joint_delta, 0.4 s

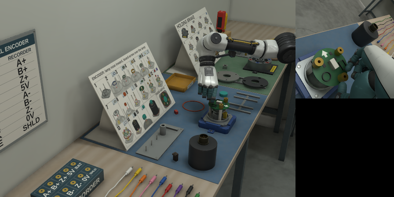R joints 41 29 58 59 -96 -77, 532 -383 98, 0 0 -100, 38 93 0, 13, tips 17 27 107, 17 67 108, 7 43 74, -10 40 66, -21 39 59. Torso joints 453. Base. Camera 1256 756 797, -33 -82 -46, -93 37 0

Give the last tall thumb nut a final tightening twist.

R498497496495508493499t499500500i500500500m500500500r500500500l500500499 B500500500
